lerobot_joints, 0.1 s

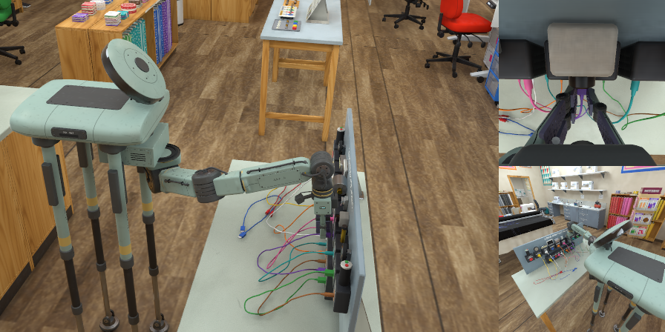R joints 54 113 -85 56 106 -100 5, 821 -244 214, 12 0 -99, 1 -100 0, 16. Torso joints 583. Base. Camera 730 -1613 1259, -10 85 -52, 99 13 3
{"j1.pos": 53.9, "j2.pos": 113.1, "j3.pos": -84.9, "j4.pos": 56.2, "j5.pos": 106.5, "j6.pos": -99.9, "j7.pos": 5.1, "grip.pos": 13, "t1.pos": 582.5, "forward.pos": 0.0, "left.pos": 0.0, "turn_left.pos": 0.0}

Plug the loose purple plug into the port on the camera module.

{"j1.pos": 52.6, "j2.pos": 112.9, "j3.pos": -85.2, "j4.pos": 54.3, "j5.pos": 106.0, "j6.pos": -100.1, "j7.pos": 4.4, "grip.pos": 0, "t1.pos": 582.5, "forward.pos": 0.0, "left.pos": 0.0, "turn_left.pos": 0.0}
